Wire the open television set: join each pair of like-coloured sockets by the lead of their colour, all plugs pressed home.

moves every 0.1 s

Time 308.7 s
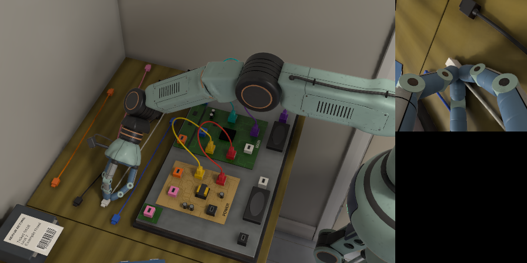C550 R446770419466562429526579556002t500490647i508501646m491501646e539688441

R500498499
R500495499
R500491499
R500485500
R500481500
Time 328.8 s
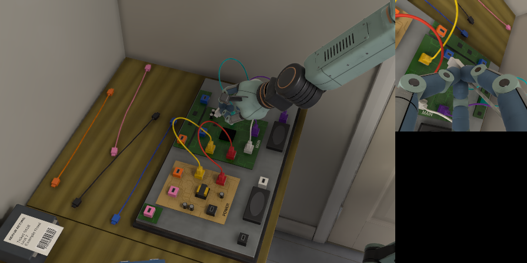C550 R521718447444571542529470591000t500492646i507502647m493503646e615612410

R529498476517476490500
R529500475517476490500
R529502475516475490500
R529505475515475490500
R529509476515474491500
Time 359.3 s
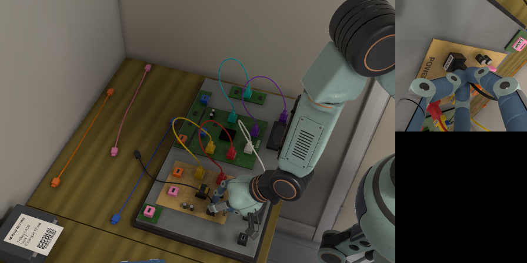C550 R515755401443579521426439529000t500499646i508508649m490507648e571621397

R497499502
R498500502500500499500
R499500501
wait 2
Rt500504498i491493494m507495496
Rt500494499i500498496m500500498
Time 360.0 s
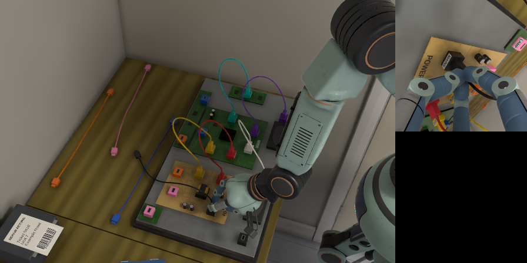C550 R514754401444580521426440529000t500497647i507506649m491505647e571620398

Rt500483500i509504498m491505499
Rt500480500i513506498m489506499
hold
hold
hold
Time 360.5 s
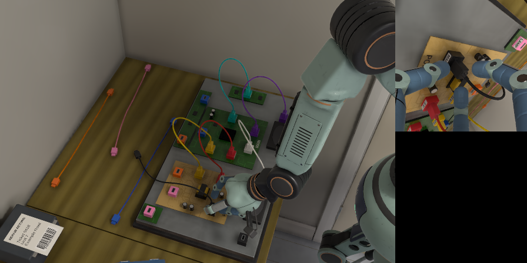C550 R514754401444580521426440529030t500477647i520512647m480511646e571620398

hold
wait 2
R506492498
R516478494
R522466492498504501500
R521462493495511502500
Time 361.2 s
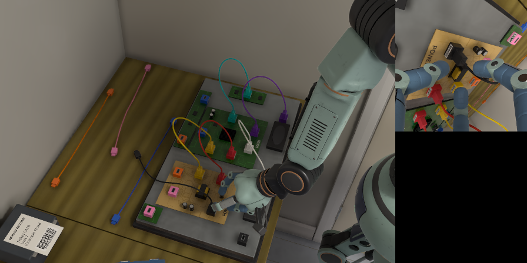C550 R520746399444580522427440531031t500476647i521512647m480511646e580613398

R513464497492518503500
R503468502489524504500
R492474508488527505500
R483483513488528505500
R477489517488528506500
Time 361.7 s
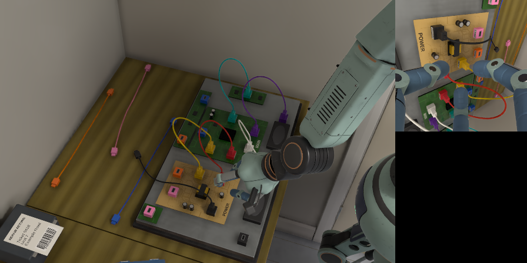C550 R520730401448581529454446570031t500476647i521512647m480511646e594605402

R475493519489527507500
R475495520490527508500
R475496519490528509500
R475496519490528510500
R475497520491527510500
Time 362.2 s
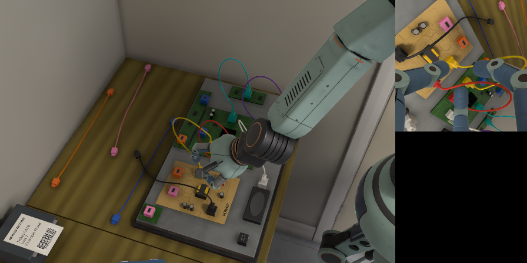C550 R506727412454581537505460592031t500476647i521512647m480511646e587608404

R475498520491526510500
R475498520491527511500
R475498519492527512500
R474499519493527512500
R474500519493526512500
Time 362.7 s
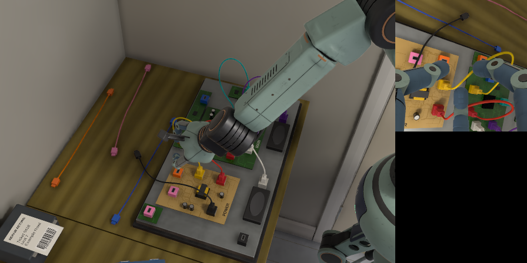C550 R492726423460579546557482581031t500476647i521512647m480511646e578614405

R475500519493526513500
R475501519493526514500
R475503520494526514500
R475505520494526515500
R475507519495526516500
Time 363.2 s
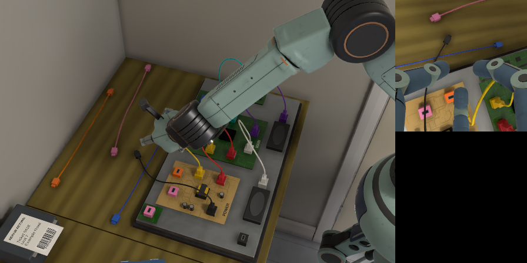C550 R478727434465577554590510543031t500476647i521512647m480511646e567623407

R476510518495525516500
R477513517495524516500
R479518516496525517500
R483523513496525517500
R487527509496525518500
